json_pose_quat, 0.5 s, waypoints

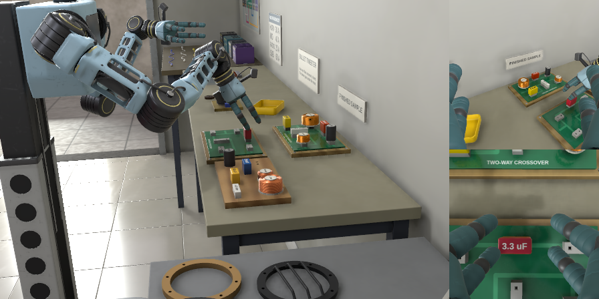R 535 1 85, 48 1 -88, 2 -100 0, 48, tips 19 -32 131, 19 33 131, -19 33 131, -19 -33 131. L 392 329 312, 83 -55 -7, -55 -83 -1, 112, tips 19 66 131, 19 -66 131, -19 -66 131, -19 66 131. Base. Camera 335 -1461 483, 8 95 -31, 99 -10 -5
{"right": {"position": [0.535, 0.001, 0.085], "rotation": [0.004, -0.969, -0.008, -0.246], "gripper": 0.048, "thumb": [0.019, -0.032, 0.131], "index": [0.019, 0.033, 0.131], "middle": [-0.019, 0.033, 0.131], "ring": [-0.019, -0.033, 0.131]}, "left": {"position": [0.392, 0.329, 0.312], "rotation": [0.193, 0.700, -0.214, 0.654], "gripper": 0.112, "thumb": [0.019, 0.066, 0.131], "index": [0.019, -0.066, 0.131], "middle": [-0.019, -0.066, 0.131], "ring": [-0.019, 0.066, 0.131]}, "base": [0.000, 0.000, 0.000]}

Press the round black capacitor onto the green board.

{"right": {"position": [0.492, -0.115, 0.099], "rotation": [0.014, -0.972, -0.055, -0.230], "gripper": 0.026, "thumb": [0.019, -0.028, 0.131], "index": [0.019, 0.026, 0.131], "middle": [-0.019, 0.025, 0.131], "ring": [-0.019, -0.026, 0.130]}, "left": {"position": [0.392, 0.328, 0.312], "rotation": [0.193, 0.699, -0.214, 0.654]}}
